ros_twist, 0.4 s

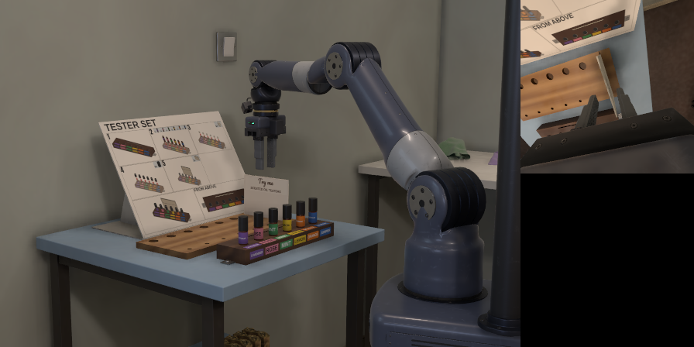R 546 -374 952, 0 0 -100, -31 -95 -1, 36. Base. Camera -87 1387 1240, 34 -93 -16, -94 -34 0

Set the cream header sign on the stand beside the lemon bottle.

twist: {linear: {x: 0.000, y: 0.002, z: -0.090}, angular: {x: 0.00, y: 0.00, z: 0.00}}
gripper: {position: 0.036}
cmd_vel: {linear: {x: 0.000, y: 0.000}, angular: {z: 0.000}}
